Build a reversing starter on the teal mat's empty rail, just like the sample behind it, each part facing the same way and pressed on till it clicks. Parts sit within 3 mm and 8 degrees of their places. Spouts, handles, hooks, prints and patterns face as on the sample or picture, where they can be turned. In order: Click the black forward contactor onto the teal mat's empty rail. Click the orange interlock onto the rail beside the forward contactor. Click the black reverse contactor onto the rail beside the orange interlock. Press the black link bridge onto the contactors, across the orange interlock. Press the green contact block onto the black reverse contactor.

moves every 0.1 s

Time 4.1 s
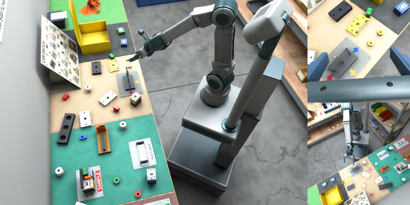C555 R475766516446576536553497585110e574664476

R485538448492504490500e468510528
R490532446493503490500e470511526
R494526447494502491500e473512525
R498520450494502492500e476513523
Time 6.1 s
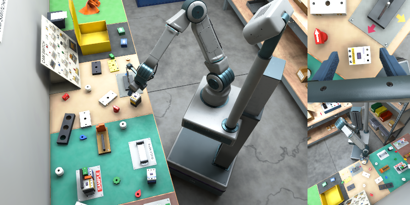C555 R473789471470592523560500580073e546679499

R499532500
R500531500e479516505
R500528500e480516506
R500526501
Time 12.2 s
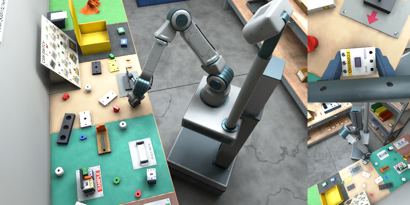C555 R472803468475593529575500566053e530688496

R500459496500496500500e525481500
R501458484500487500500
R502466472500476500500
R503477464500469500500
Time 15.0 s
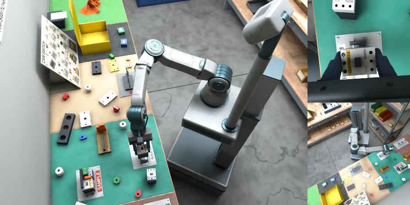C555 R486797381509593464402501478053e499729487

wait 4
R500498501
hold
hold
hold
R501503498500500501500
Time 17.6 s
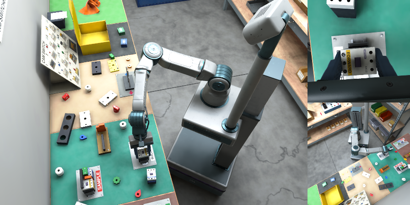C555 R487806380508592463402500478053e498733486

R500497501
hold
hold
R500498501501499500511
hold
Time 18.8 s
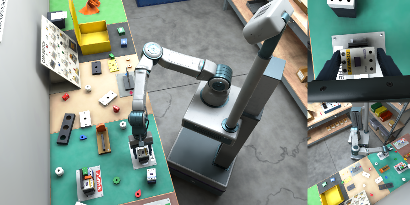C555 R487805380508593463403500478064e498732485

R500486500
R500473500
R500464500
R500464501
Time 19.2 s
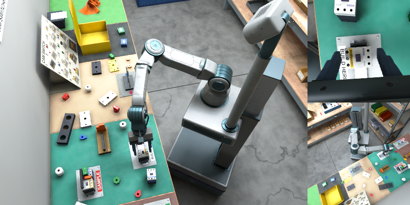C555 R486793380508593463403500478064e500728486

R498472502500502500500
R489482507500509500500e505491508
R478490514500517500500
R467494522499524500500
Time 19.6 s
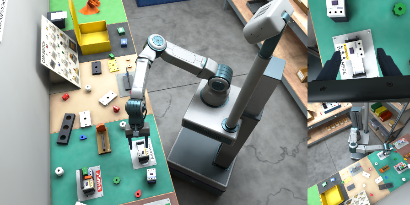C555 R480787384502593462400500494064e502723489

R461496526499529500469
R457498529499532500500
R456499529499533501500
R456500530499534501500
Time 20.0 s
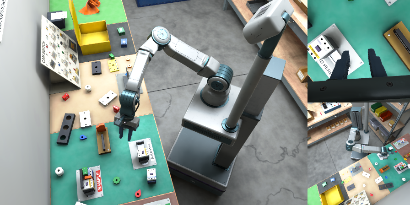C555 R465786394487592463406500534033e507716495

R456500530499534501500e509486502
R456501531500533501500e506489498
R457502532500533501500
R457501531500533501500
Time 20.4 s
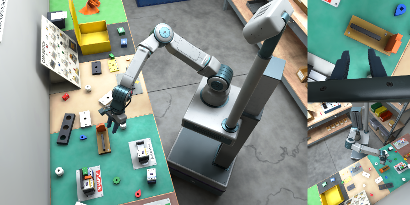C555 R444786409468592475437499578033e510710494

R458502531500532501500
R463504528500529501500
R469506524500525501500
R480507515500516501500
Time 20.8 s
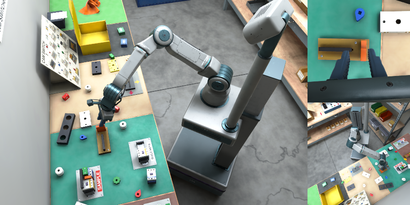C555 R430788420460591489471499596033e509709489

R490508508500508501500
R497506503500503501500
hold
hold
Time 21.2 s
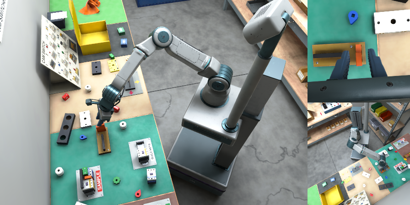C555 R428790421459591490476499597033e508710488

hold
R501504500500501500500
R502508500500502500500
R502513500499502500500
R501516500
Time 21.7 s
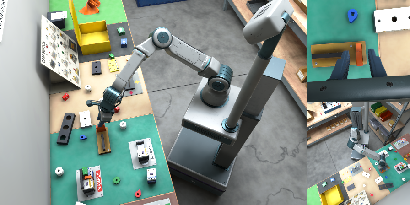C555 R429793421459591491477500597033e508710488

R500515500500501500500
R500510500
R501505500
hold
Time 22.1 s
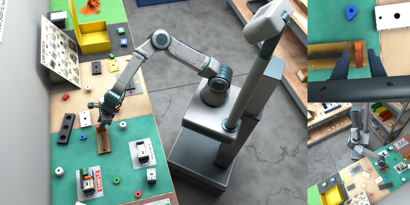C555 R429798421459591491478500598033e507712487

R500500500
R500499500500500500468
hold
hold
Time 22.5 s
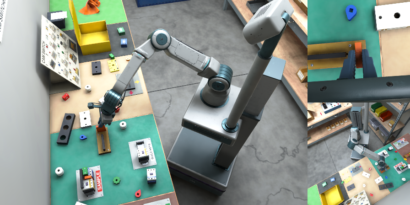C555 R429798421459591491478500598011e507712487

R500500500
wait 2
R500495500
R500488500e502498503
R500479500
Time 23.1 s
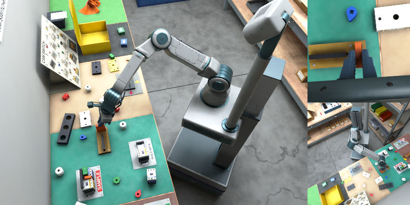C555 R429795421459591491478500598011e507711487

R502473499
R509465495
R517461491
R529467485
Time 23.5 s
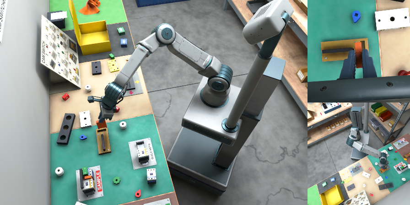C555 R433780418459591491478500598011e512705488

R539478479
R544490476
R546498474e513482490
R547502475e511485489
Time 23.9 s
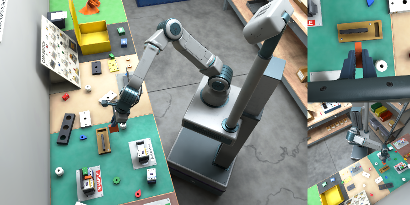C555 R452777408459591491478500598011e519695484

R547502475
R547502475
R546503475
R545508476501500499500
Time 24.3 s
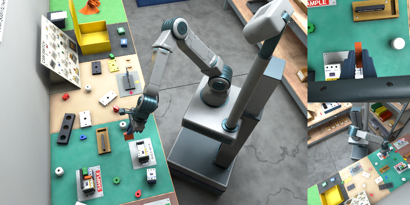C555 R469778399458591491478500598011e524688478

R542515477
R533525482e496502481
R522531489e490509484
R511528495
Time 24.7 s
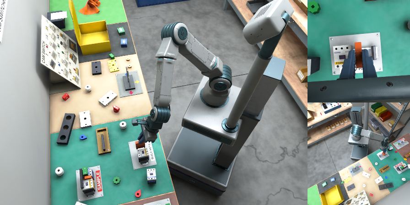C555 R483788391459591492478499598011e524688469

R504519498
R501509500
hold
hold
hold
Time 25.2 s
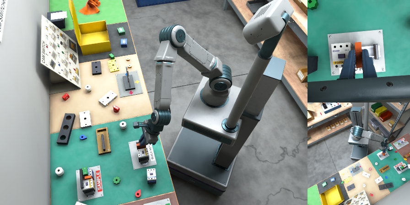C555 R484792391459591492478499598011e522690467

R500503497
R501506495499500501500
R502508494
R502508496
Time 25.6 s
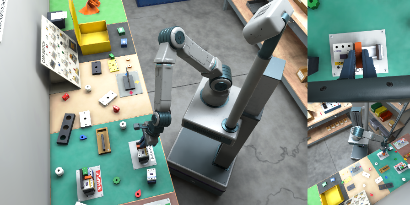C555 R484794389458591491478500598011e521691466

R501508498
R500509499
R500511500
R500513500500500499500
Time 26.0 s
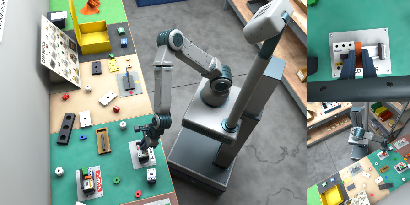C555 R485797388459591491478500598011e519693464

R500516501
R500519501
R500520501
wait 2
R499515501
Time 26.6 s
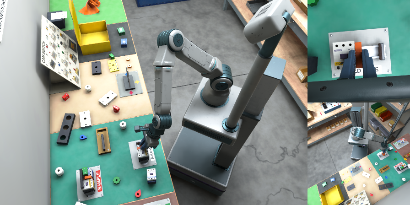C555 R485797388458590491478500598011e519693464

R499510501
R499504501500500499500
R500499501
R500498500
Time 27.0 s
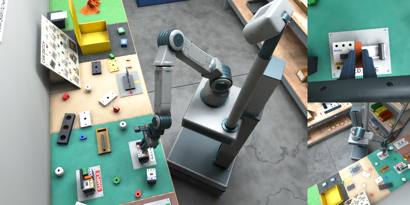C555 R485797388459591491478500598011e520692464

hold
hold
R500498501499500500510
R500498501499500500508
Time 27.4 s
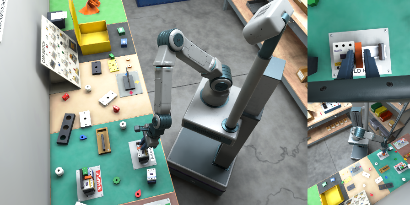C555 R485797389458590490478500598021e520692464

hold
hold
hold
hold
R500495500e499500503
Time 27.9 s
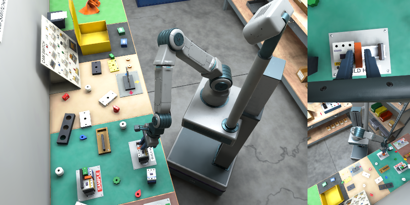C555 R485797389459591490478500598019e520692464

R500488499
R500481499
R501478498
R504482489500501500500
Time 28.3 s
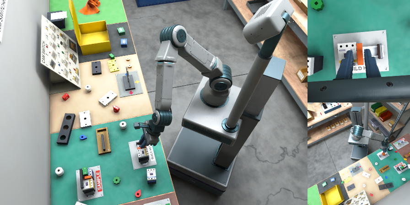C555 R485790388459591490478501598019e522689466

R506489478501503499500
R510496464501504499500
R512499456500505499540
R514502453500506500540
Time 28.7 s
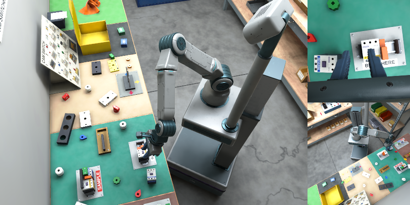C555 R489787373459591493484500599047e521691456

R514504453500506499540
R512507456500505499514e494521459
R510508464500505500500e496520465
R507510478
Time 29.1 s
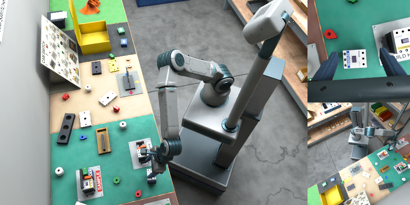C555 R494790356460591497492500600073e519699439

R504510489500501500500
hold
hold
R500500500
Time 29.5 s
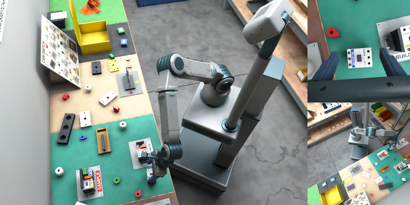C555 R494793354460592498493499600073e519701435

hold
hold
hold
R500504501
R500510501499501500500
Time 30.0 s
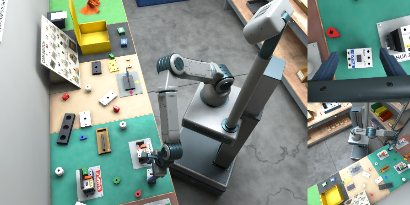C555 R494793354460592497492500600073e518702435

R501517500
R501522500
R500524500
R499522500
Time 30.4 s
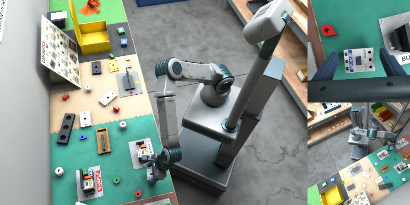C555 R494803354460592497493500600073e517705433

R500517500
R501512500
hold
R500502500
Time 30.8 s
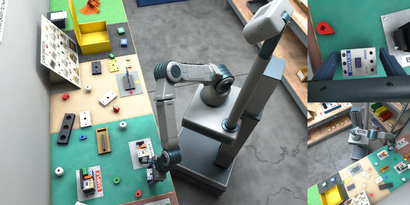C555 R494807354460592497493500600073e516708431

hold
R500500500500500500460
R500499501500500500460
R500499501500500500460
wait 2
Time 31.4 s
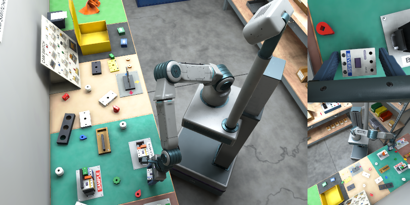C555 R494807354460592497493500600055e516708432

R500500500500500500460
R500500500500500500490
R500500500500500500490
R500500500500500500490
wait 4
R500494500
R500486501
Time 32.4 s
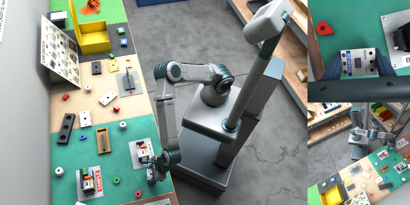C555 R494807354460592497493500600053e516708432

R500471502500497501500
R499459506500493501500
R497452512500485500500e505475535
R493454519500477500500
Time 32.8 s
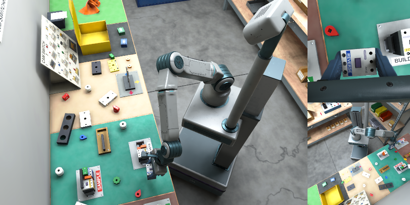C555 R494792357460591493482500598053e518700440

R491464525500471500500
R492474527500468500500
R492483527500467500500
R492489527500467500500
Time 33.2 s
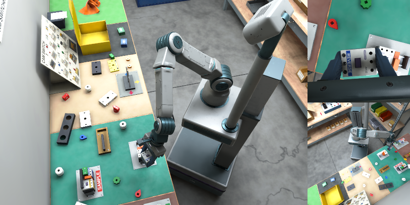C555 R490781366466591479447500585053e518694462

R492493527500467500500e486517553
R493495528500467500500
R493497529500467500500
R493498529500466500500
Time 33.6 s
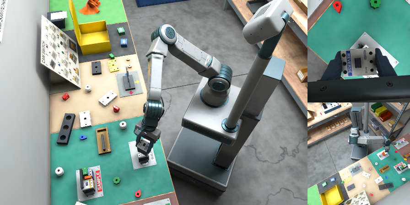C555 R487779379481592464411500546053e512703483

R493498528500466500500
R493499528500467500500
R494500527500468500500
R495502525500471500500
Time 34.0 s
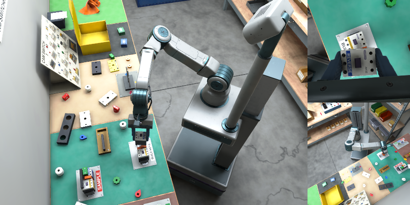C555 R484779391500592460400500501053e507718498

R496506519500478500500
R498510513500486500500
R499518506500493500500
R500525502
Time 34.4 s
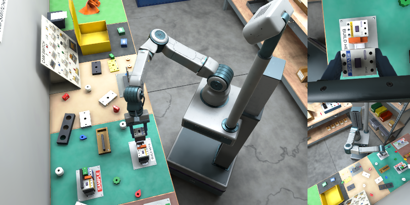C555 R483784396509592461402500478053e505727502

R500524500e495514499
R501516500
R501507501
hold
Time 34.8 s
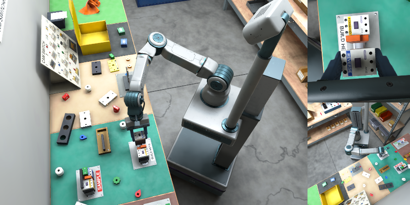C555 R483792396509592461403500478053e504731503

hold
R500498500
R500499499
R501502496
R503506493
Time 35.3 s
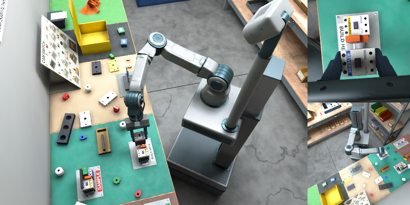C555 R483793396509592461403500478053e503731502

R503513492500501500500
R502518494
R501520497
R500519499
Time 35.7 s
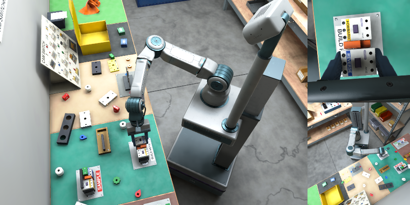C555 R484799393509592461402500479053e501734499

R500515500
R500510501
R500510501501500501500
R500512501
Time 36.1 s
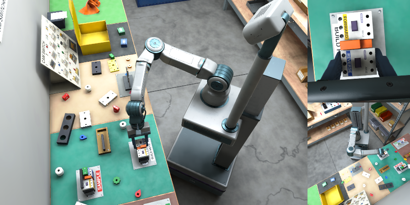C555 R484805393509592461402500479053e501736499

R500515501
R500519501
R499520501
R499499500500500500500
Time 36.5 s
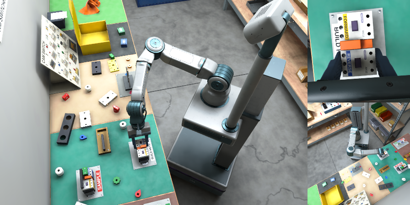C555 R484806393508592461402499479053e501736499

hold
hold
hold
hold
hold
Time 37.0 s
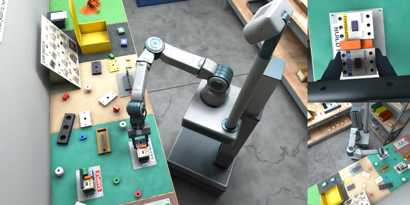C555 R484806393508592461402499479053e501736499

R499498500
R499497500
hold
hold
R499499500500500500510
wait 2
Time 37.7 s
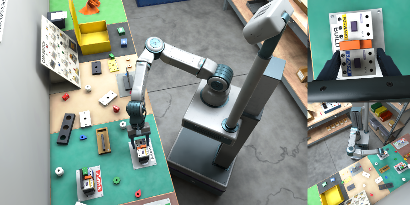C555 R483805393508592461402499479063e501736499

hold
R500500500
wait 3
R500494500
R500486500
R500473500
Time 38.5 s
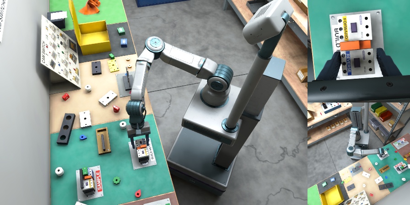C555 R483803392508592461402499479063e501734499

R501464500
R500465500
R498472500500502500500
R490484501500508500500
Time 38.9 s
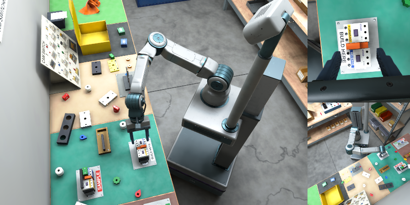C555 R483789393507592461402499480063e503727499

R482494502500516500540
R472501503500524500540e503491500
R465504504499529500526e503489497
R462507505499532500500e504486494
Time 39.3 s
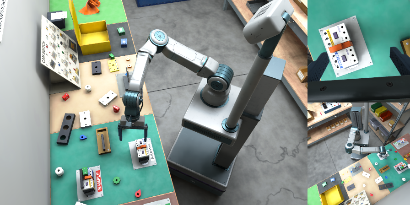C555 R474788393497592460400499505110e505723499

R461508506499533500500e504483489
R462508506500533501500e502485485
R461508506500533501500e501486482
R462509506500533501500e499488478
